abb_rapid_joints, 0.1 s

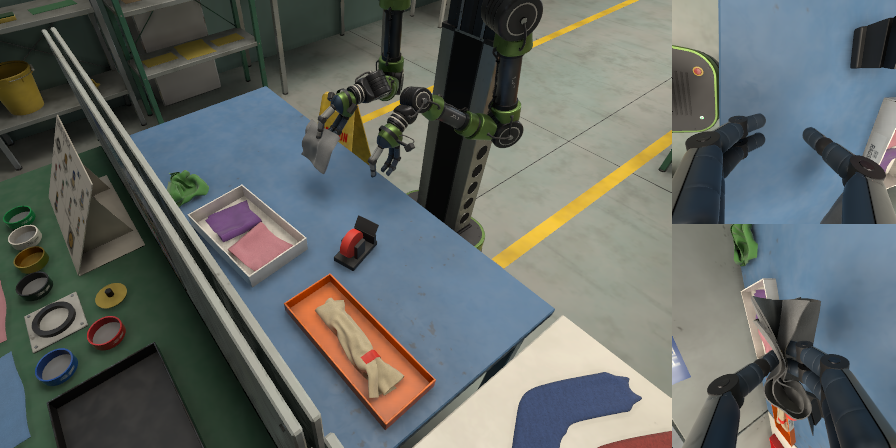R joints -39 -8 129 -57 -48 -134, 527 -36 194, 76 0 -65, -65 0 -76, 0, tips 0 -10 146, 12 4 148, -12 5 147. L joints -26 -17 139 -27 -70 -154, 429 129 107, 30 2 -95, 95 6 30, 40, tips 0 29 145, 12 -28 147, -12 -28 146. Torso joints 578. Base. Camera 1140 888 944, -40 -57 -72, -80 60 -3
T_ROB_R: MoveAbsJ [-38.7,-8.4,129.2,-56.7,-48.4,-134.2], vmax, fine, tool0;
T_ROB_R: g_MoveTo 0.0;
T_ROB_R: Set_thumb [0.0,-10.3,146.2];
T_ROB_R: Set_index [11.5,4.2,147.5];
T_ROB_R: Set_middle [-11.5,4.7,146.9];
T_ROB_L: MoveAbsJ [-25.6,-17.3,139.0,-26.5,-69.8,-153.6], vmax, fine, tool0;
T_ROB_L: g_MoveTo 40.3;
T_ROB_L: Set_thumb [0.0,29.4,145.3];
T_ROB_L: Set_index [11.5,-28.2,147.1];
T_ROB_L: Set_middle [-11.5,-27.8,146.3];
Set_torso [577.9];
Set_base [0.0,0.0,0.0];

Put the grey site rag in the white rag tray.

T_ROB_R: MoveAbsJ [-32.4,-2.3,124.2,-48.7,-45.4,-140.4], vmax, fine, tool0;
T_ROB_R: Set_thumb [0.0,9.9,136.1];
T_ROB_R: Set_index [11.5,-11.8,139.9];
T_ROB_R: Set_middle [-11.5,-8.8,140.2];
T_ROB_L: g_MoveTo 40.6;
T_ROB_L: Set_thumb [0.0,28.5,144.5];
T_ROB_L: Set_index [11.5,-27.9,147.0];
T_ROB_L: Set_middle [-11.5,-28.2,146.7];
Set_base [0.1,0.0,0.0];
